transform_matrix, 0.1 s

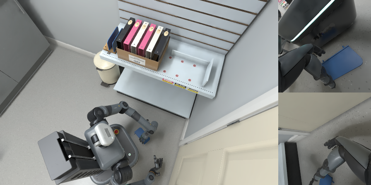R 351 -281 128, 60 78 -17, 38 -47 -80, 96, tips 17 -13 122, 29 106 123, 6 107 125, -18 107 121. L 365 -38 63, -1 -5 -100, 98 17 -2, 96, tips 17 13 122, 29 -105 124, 6 -107 124, -18 -107 121. Base. Camera 175 -230 1752, 22 35 -91, 84 -54 0
right matrix: 0.703 0.383 0.600 0.351 -0.412 -0.468 0.782 -0.281 0.580 -0.796 -0.171 0.128; gripper: 0.096; thumb: 0.017 -0.013 0.122; index: 0.029 0.106 0.123; middle: 0.006 0.107 0.125; ring: -0.018 0.107 0.121
left matrix: -0.173 0.985 -0.006 0.365 0.983 0.173 -0.055 -0.038 -0.053 -0.015 -0.998 0.063; gripper: 0.096; thumb: 0.017 0.013 0.122; index: 0.029 -0.105 0.124; middle: 0.006 -0.107 0.124; ring: -0.018 -0.107 0.121
base: 0.000 0.000 0.000

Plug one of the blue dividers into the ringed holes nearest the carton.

right matrix: 0.703 0.383 0.600 0.351 -0.412 -0.469 0.782 -0.281 0.580 -0.796 -0.172 0.128
left matrix: -0.166 0.986 0.012 0.363 0.985 0.166 -0.043 -0.037 -0.044 0.005 -0.999 0.037; thumb: 0.017 0.012 0.122; index: 0.029 -0.106 0.124
